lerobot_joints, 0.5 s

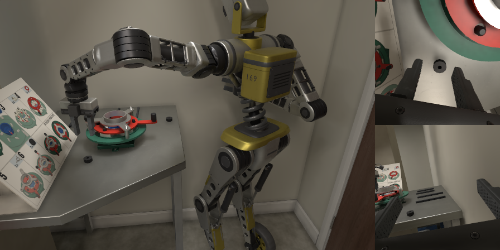R joints -46 -3 13 136 -67 63 -100, 256 -110 138, 60 76 25, 78 -63 5, 110. L joints 46 116 -68 99 -75 69 -59, 230 593 103, 0 1 -100, -68 -73 -1, 44. Torso joints 433. Base. Camera -626 771 514, 72 -53 -44, -59 -80 -1
{"right_j1.pos": -46.3, "right_j2.pos": -2.7, "right_j3.pos": 12.7, "right_j4.pos": 136.1, "right_j5.pos": -66.9, "right_j6.pos": 63.3, "right_j7.pos": -100.0, "right_grip.pos": 100, "left_j1.pos": 46.3, "left_j2.pos": 115.6, "left_j3.pos": -68.4, "left_j4.pos": 99.0, "left_j5.pos": -75.3, "left_j6.pos": 69.0, "left_j7.pos": -58.7, "left_grip.pos": 40, "t1.pos": 432.6, "forward.pos": 0.0, "left.pos": 0.0, "turn_left.pos": 0.0}

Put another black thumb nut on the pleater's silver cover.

{"right_j1.pos": -46.4, "right_j2.pos": -2.7, "right_j3.pos": 12.7, "right_j4.pos": 136.4, "right_j5.pos": -66.9, "right_j6.pos": 63.1, "right_j7.pos": -99.7, "right_grip.pos": 100, "left_j1.pos": 45.9, "left_j2.pos": 117.5, "left_j3.pos": -78.8, "left_j4.pos": 98.5, "left_j5.pos": -73.6, "left_j6.pos": 59.2, "left_j7.pos": -44.2, "left_grip.pos": 40, "t1.pos": 431.2, "forward.pos": 0.0, "left.pos": 0.0, "turn_left.pos": 0.0}
